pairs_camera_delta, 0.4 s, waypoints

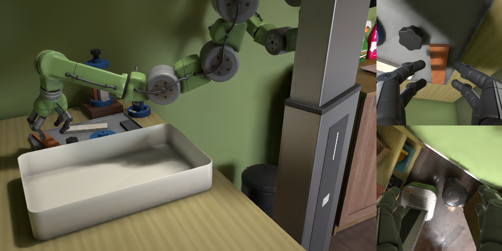R 152 -287 1642, -12 91 39, 49 -28 82, 126, tips 18 -74 147, 18 74 147, -18 74 147, -18 -74 147. L -439 13 1182, -27 70 66, -74 29 -61, 46, tips 18 31 146, 18 -31 146, -18 -30 146, -18 31 147. Base. Camera 580, 0 -91 -42

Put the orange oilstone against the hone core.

R: position x=+0 y=+0 z=+0 | L: position x=-6 y=+38 z=+28 rotation rx=-0.2 ry=-0.1 rz=+0.3 grip=+1 thumb thumb_x=+0 thumb_y=+0 thumb_z=+0 index index_x=+0 index_y=+0 index_z=+0 middle middle_x=+0 middle_y=+0 middle_z=+0 ring ring_x=+0 ring_y=+1 ring_z=+0 | base forward=+0 left=+0 turn_left=+0.0
